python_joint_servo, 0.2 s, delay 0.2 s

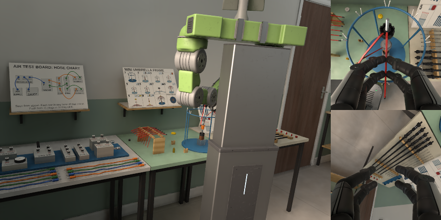R joints 43 -5 60 89 114 155 12, 429 -519 378, 35 -31 -88, 53 84 -9, 39, tips 18 -28 147, 18 27 146, -18 27 146, -18 -27 146. L joints -51 7 66 40 111 123 -74, 507 -152 296, 46 12 -88, 26 -97 0, 0, tips 18 7 146, 18 -7 146, -18 -7 146, -18 7 146. Torso joints 748. Base. Camera -1026 612 639, 94 -27 -22, -26 -96 7
right.servo_j([0.751, -0.087, 1.041, 1.549, 1.998, 2.707, 0.213])
right.gripper.move(0.039)
right.move_thumb(0.018, -0.028, 0.147)
right.move_index(0.018, 0.027, 0.146)
right.move_middle(-0.018, 0.027, 0.146)
right.move_ring(-0.018, -0.027, 0.146)
left.servo_j([-0.884, 0.130, 1.144, 0.696, 1.945, 2.144, -1.298])
left.gripper.move(0.000)
left.move_thumb(0.018, 0.007, 0.146)
left.move_index(0.018, -0.007, 0.146)
left.move_middle(-0.018, -0.007, 0.146)
left.move_ring(-0.018, 0.007, 0.146)
torso.move(0.748)
base.move(0.000, 0.000, 0.000)

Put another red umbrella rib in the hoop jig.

right.move_index(0.018, 0.028, 0.147)
right.move_middle(-0.018, 0.028, 0.147)
right.move_ring(-0.018, -0.028, 0.147)
left.servo_j([-0.882, 0.129, 1.135, 0.700, 1.953, 2.132, -1.290])
left.move_thumb(0.018, -0.005, 0.139)
left.move_index(0.018, 0.012, 0.137)
left.move_middle(-0.018, 0.010, 0.137)
left.move_ring(-0.018, -0.011, 0.137)
